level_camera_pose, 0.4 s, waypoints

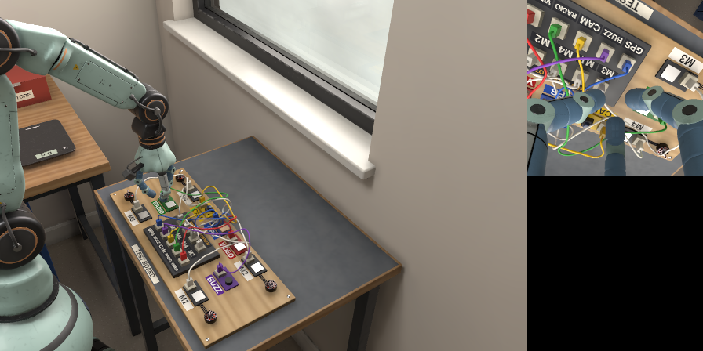R -255 782 945, -1 100 0, -51 0 86, 21, tips 0 -18 146, 16 9 146, -16 9 147. Base. Camera 934, 0 61 79, 100 0 0
R436695486499600500449500586021t500500500i500500500m500500500 B500500500

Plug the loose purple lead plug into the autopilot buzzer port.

R439692485500600500460500592022i501500500
